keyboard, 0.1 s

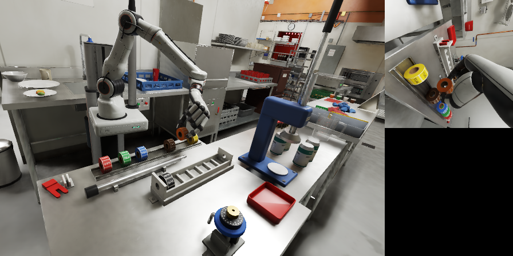R 10 347 729, -52 72 -46, 66 0 -75, 29, tips 22 32 176, 22 101 178, 9 62 95, -14 57 85, -30 57 77. Camera 448, 5 41 91, 99 -13 0

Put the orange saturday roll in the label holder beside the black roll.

> r1 s25 x14 middle 0 0 -1 ring 0 0 -1
